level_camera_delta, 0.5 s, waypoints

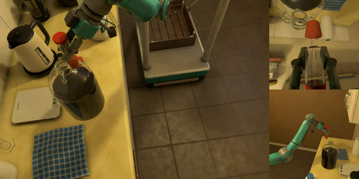R -240 466 402, -68 67 -30, 41 0 -91, 30. Camera 1771, -6 87 49, 100 7 0

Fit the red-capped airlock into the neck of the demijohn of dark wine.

R446506520500500500471
